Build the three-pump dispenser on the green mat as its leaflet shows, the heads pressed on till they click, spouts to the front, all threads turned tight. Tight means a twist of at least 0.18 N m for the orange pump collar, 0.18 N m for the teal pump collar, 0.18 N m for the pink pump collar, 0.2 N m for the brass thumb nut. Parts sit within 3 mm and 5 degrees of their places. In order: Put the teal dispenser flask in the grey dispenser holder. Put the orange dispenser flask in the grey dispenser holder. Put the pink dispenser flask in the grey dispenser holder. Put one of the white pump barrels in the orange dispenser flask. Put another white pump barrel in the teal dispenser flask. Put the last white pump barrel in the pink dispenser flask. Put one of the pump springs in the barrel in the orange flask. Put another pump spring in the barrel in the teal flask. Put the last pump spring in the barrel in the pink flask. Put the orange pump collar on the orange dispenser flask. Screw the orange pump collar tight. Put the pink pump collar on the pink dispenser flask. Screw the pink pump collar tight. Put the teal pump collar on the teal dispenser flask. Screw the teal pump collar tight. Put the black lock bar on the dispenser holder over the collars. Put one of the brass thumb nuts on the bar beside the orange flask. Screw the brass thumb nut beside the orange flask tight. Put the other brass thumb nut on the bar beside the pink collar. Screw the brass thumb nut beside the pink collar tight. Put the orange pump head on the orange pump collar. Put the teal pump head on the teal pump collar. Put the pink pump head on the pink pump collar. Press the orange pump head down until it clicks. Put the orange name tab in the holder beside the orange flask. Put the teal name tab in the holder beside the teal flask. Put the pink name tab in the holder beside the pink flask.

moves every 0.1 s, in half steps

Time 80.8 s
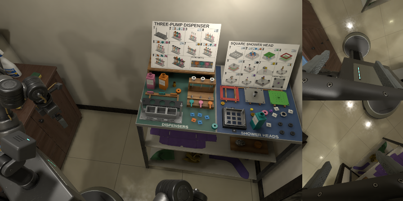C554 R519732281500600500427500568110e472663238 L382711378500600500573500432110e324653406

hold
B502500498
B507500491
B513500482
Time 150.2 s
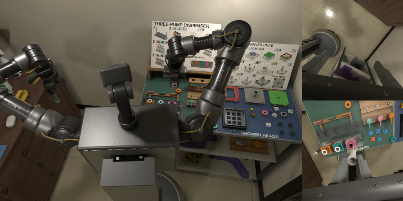C554 R516734438500600500599500484026e574642422 L362728430500600500483500599110e324654383

R481542488
R495526496
hold
hold
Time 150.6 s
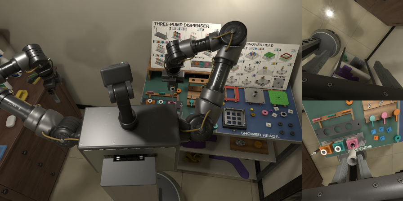C554 R515738437500600500599500484026e571646426 L363728430500600500483500599110e324654383

R498498499
R498502499
R500522500
R500548500
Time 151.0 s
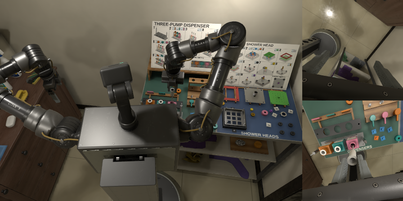C554 R514741437500600500599500484026e571647427 L363728430500600500483500599110e324654383

R500572500e488544533
R500584500e485554536
R500576500e489552532
R500560500
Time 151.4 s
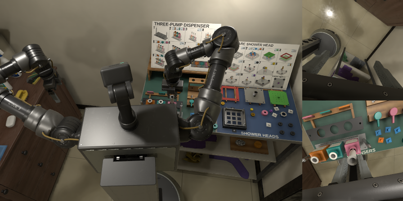C554 R514758437500600500599500484026e568658434 L363728430500600500483500599110e324654383

R500548500
R501546498
R500542500
R500536500
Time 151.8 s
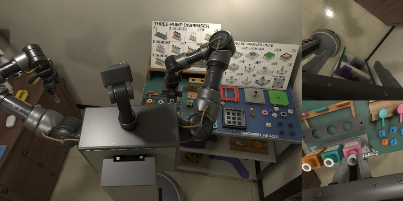C554 R514767437499600500599501484026e567666439 L363728430500600500483500599110e324654383

R500520500
hold
hold
hold
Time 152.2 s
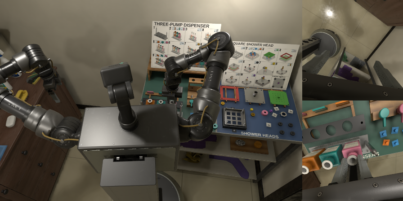C554 R514769437499600500599501484026e567668439 L363728430500600500483500599110e324654383

hold
R500500500500500500510
hold
hold
hold
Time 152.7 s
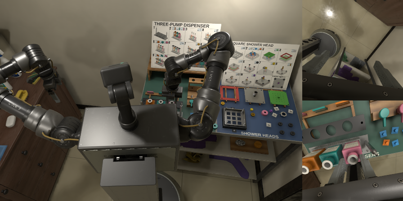C554 R514769437499600500599501484036e567668439 L363728430500600500483500599110e324654383

hold
hold
hold
R503480502
R506462505500500500494
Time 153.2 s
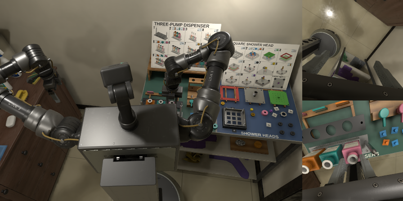C554 R514768437499600500599501484036e567667439 L363728430500600500483500599110e324654383

R520456517
R536462532
R554478548e549486472
R569496562e552500474
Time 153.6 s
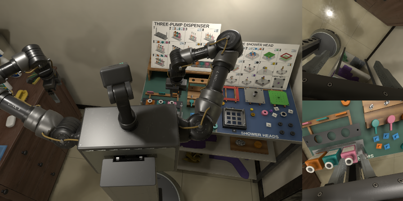C554 R521760444499600500599501484036e575662433 L362728430500600500483500599110e324654383

R572514567e547516480
R572528567
R568540563
R564552558
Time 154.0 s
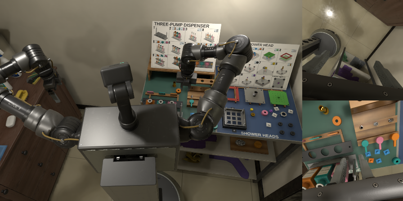C554 R537765458499600499599501484030e584667430 L363728430500600500483500599110e324654383

R559566554e521562506
R550574547e516568509
R536582535e503560512
R523582522
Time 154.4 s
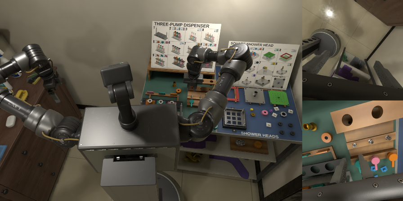C554 R547778467499600499599501484030e587680432 L363728430500600500483500599110e324654383

R510566510
R502544501
R498522499
R498508499
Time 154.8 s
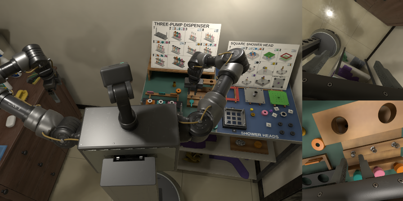C554 R549791469499600500599500484030e586687434 L363728430500600500483500599110e324654383

hold
hold
R502512501
R502526501e498526503
